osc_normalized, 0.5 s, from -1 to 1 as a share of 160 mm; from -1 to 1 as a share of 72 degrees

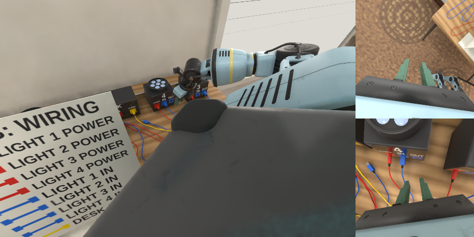R 425 -533 90, 34 -5 -94, -15 -99 0, 26. L 288 570 332, 34 0 -94, -1 -100 -1, 30. Base. Head -58 48. Camera 139 -67 565, 36 -57 -74, -85 -53 0

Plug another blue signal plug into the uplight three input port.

[0.390, 0.657, -0.012, 0.001, -0.002, 0.175, 0.48, 0.000, 0.000, 0.000, 0.000, 0.000, 0.000, 0.45, 0.000, 0.000, 0.000, 0.000, 0.000]
